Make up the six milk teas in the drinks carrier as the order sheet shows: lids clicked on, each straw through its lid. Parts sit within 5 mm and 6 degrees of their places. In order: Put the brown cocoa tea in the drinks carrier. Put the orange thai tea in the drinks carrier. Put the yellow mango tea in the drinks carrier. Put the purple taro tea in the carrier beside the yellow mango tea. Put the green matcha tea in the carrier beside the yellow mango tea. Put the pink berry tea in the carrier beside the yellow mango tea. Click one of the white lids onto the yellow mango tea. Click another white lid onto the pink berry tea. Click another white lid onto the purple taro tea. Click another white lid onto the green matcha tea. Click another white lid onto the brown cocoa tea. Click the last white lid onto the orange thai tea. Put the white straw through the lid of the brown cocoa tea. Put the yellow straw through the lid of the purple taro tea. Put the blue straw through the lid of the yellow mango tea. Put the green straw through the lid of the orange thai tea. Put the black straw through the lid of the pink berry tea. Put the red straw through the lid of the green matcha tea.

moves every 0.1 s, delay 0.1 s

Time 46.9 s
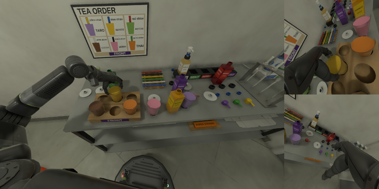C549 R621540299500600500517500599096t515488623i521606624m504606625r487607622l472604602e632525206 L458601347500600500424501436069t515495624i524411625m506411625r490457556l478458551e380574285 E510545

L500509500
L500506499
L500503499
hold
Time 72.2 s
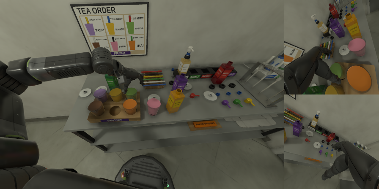C549 R621540299500600500517500599096t515488623i521606624m504606625r487607622l472604602e631524206 L488591343499600505418503443096t515508624i524397625m506398625r490461564l479461559e393543304 E510545

L515498487504519501500r500499501
L515498487504518501500
L515498487503518500500
L515498487503519500500e511498507
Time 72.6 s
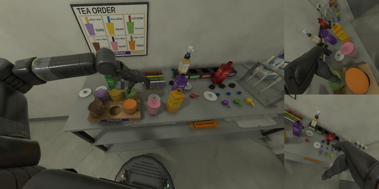C549 R621540299500600500517500599096t515488623i521606624m504606625r487607622l472604602e631524206 L494591338500599511406504467096t515508624i524397625m506398625r490460566l478461560e395543306 E510545

L515499488504519501500
L515499488504518501500
L516499487504518501500
L516498488504518500500
